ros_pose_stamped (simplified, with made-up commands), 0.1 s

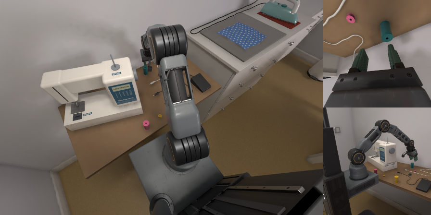R 637 -154 111, 34 -10 -93, 28 96 0, 51. Base. Camera -2 132 705, 44 -26 -86, -51 -86 0
pose: {position: {x: 0.6375, y: -0.1542, z: 0.1114}, orientation: {x: 0.139, y: 0.973, z: -0.028, w: 0.180}}
gripper: {position: 0.0515}
base: {forward: 0.0000, left: 0.0000, turn_left: 0.000}

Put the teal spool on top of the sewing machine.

pose: {position: {x: 0.6301, y: -0.1255, z: 0.0952}, orientation: {x: 0.127, y: 0.975, z: -0.024, w: 0.183}}
